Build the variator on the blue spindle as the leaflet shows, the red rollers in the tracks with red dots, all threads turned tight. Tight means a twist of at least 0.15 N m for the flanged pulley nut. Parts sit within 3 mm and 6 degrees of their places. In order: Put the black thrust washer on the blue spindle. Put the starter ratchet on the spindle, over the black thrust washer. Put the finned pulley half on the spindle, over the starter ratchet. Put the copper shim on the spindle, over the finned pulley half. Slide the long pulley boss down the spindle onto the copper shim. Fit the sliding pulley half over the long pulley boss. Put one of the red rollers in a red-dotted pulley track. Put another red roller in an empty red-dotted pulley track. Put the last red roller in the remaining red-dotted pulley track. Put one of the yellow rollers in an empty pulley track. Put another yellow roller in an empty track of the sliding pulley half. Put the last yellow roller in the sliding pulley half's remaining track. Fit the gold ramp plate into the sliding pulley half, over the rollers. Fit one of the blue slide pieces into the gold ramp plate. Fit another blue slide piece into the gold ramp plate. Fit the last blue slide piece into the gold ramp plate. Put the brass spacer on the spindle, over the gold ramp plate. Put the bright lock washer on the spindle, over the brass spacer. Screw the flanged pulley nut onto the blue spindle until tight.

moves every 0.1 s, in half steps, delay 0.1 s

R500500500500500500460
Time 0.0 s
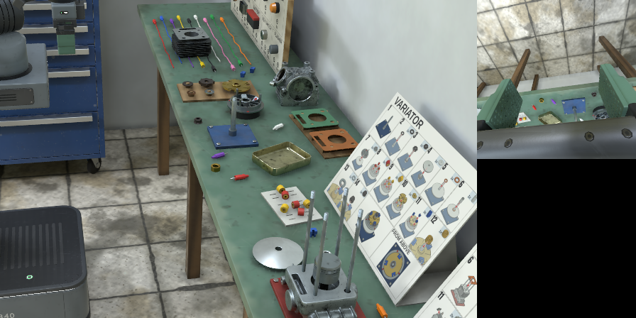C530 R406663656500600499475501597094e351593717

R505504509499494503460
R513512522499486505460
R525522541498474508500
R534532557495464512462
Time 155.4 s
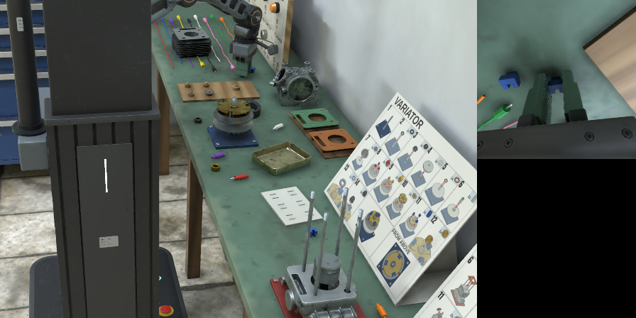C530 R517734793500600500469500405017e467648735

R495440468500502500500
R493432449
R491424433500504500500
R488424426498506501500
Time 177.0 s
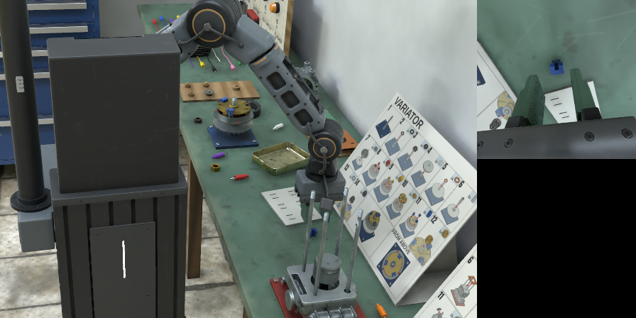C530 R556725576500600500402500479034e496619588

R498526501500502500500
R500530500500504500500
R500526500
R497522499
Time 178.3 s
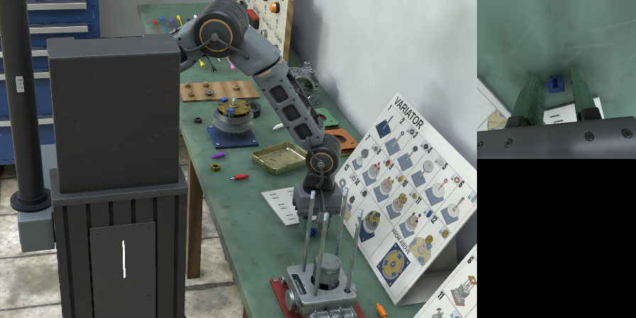C530 R556734576500600500402500481031e499623587

hold
hold
hold
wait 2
R499482505500498500500
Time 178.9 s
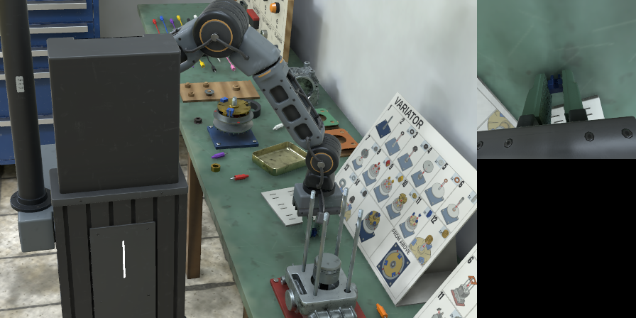C530 R556734576500600500402500481017e499623587

R497462514500494500500
R491450531500484500500
R485448549500474500500
R479442566500468500500
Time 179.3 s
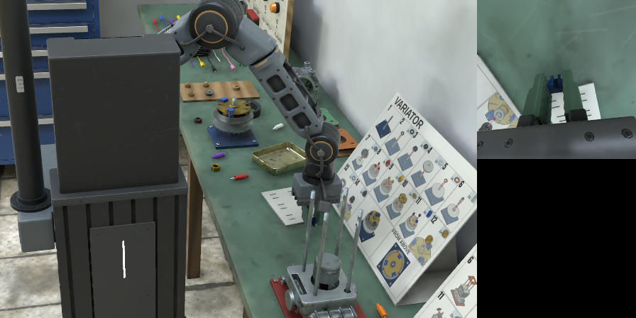C530 R555727580500600500403500475017e496618590

R475438575500464500500
R474440581500462500500
R474448585501462502500
R473456588501462502500
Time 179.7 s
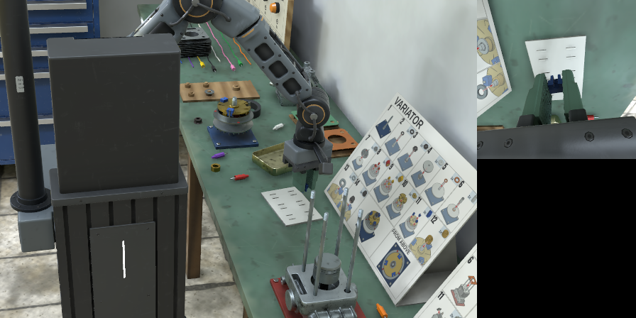C530 R549714596501600500413500450017e486609598

R471464592501462502500
R469476597501464502500
R468484598501464502500
R470492599502464499500
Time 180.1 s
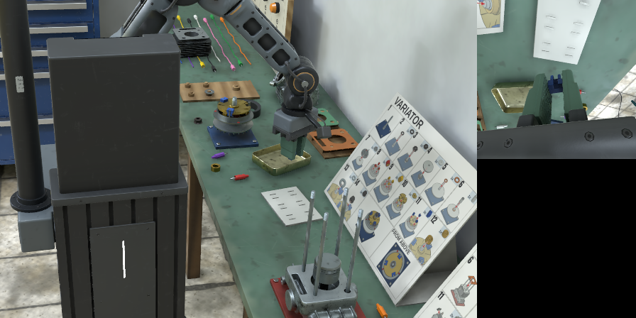C530 R542706616500600499431500427017e478604606

R469498600502466499500
R469500600501468502500
R469500600501466502500
R469502600500464500500
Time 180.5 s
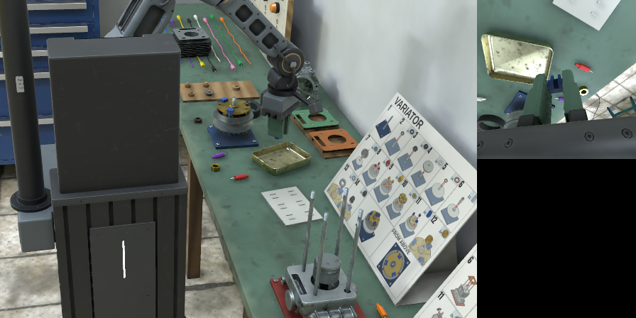C530 R535705638500600500453500412017e474603614

R469502600502464499500
R469500600503462501500
R469500600501458502500
R469502600500456500500
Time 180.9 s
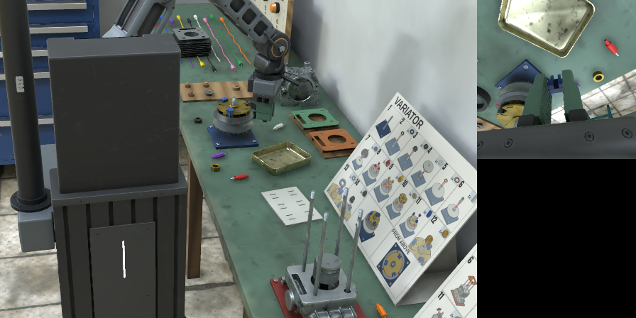C530 R528705660500600500480500402017e472604623

R469502597502456499500
R474500585503460501500
R478502573501464502500
R484502556500472500500
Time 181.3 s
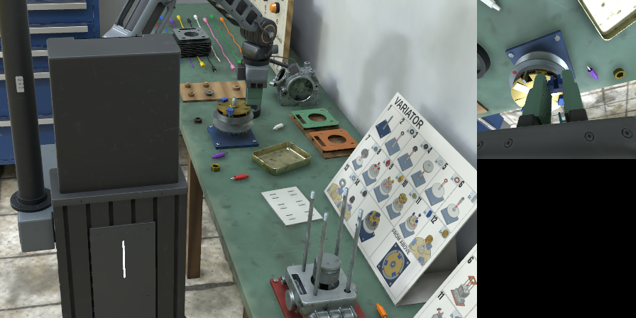C530 R521705681500600500512500401017e471608632

R489500537500482500500
R494500517
hold
hold
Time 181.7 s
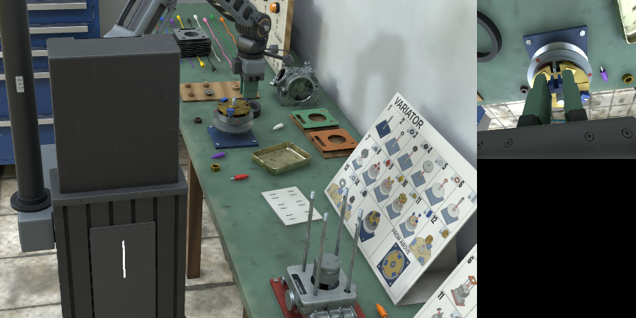C530 R518705689500600499527499404017e471610637

hold
R500504500501498502500
R500508500
R500512500
R500514500
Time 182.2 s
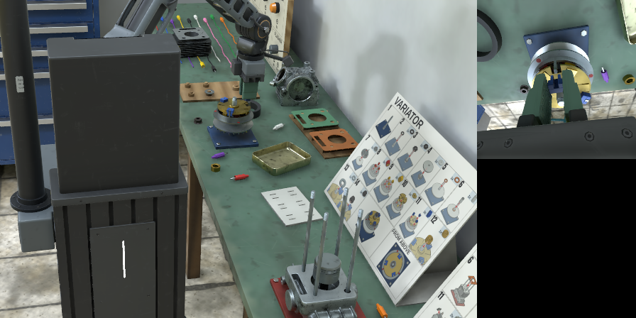C530 R518706689499600500528500404017e472610637

R503512501
R505508501
R503508501
R500508500
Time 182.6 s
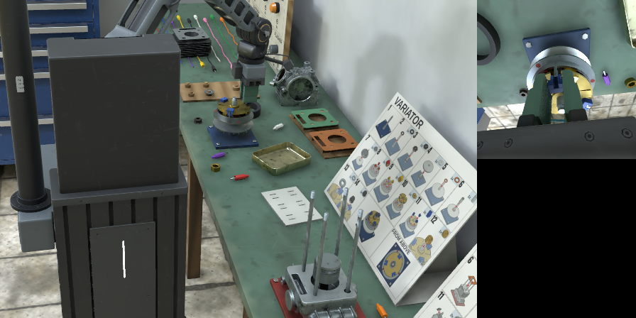C530 R518708690499600500528500404017e473612638

R501506502
R499504503
R500502500
R501504497
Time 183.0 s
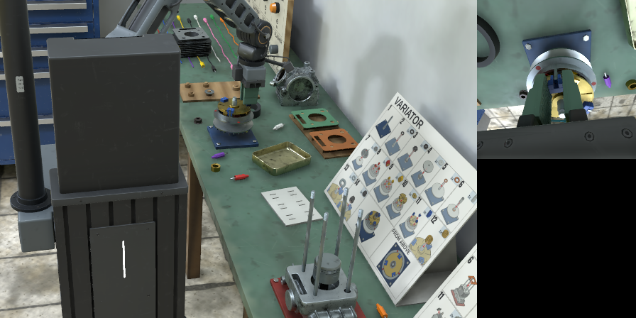C530 R519710690499600500528500404017e473612639

R501506497
R500508500
R498506501
hold
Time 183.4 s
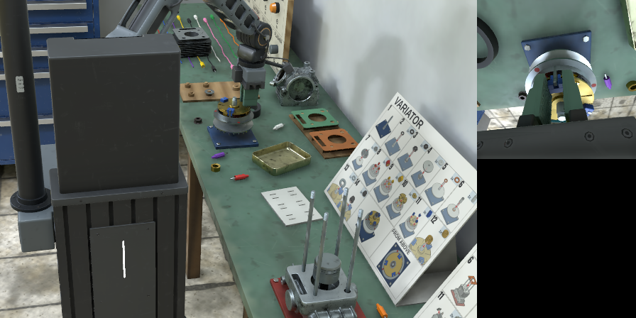C530 R519711689499600500528500404017e473613639

hold
hold
R500500500500500500510
hold
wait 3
